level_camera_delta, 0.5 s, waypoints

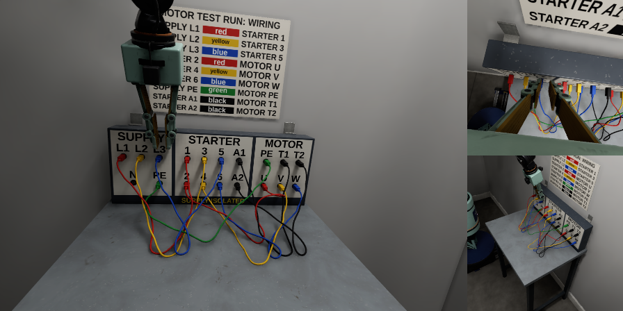R -188 126 631, -3 94 34, 99 -1 12, 22. Base. Camera 337, 2 24 97, 100 -7 0

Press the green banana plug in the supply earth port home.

R488576499500500501500 B500500500
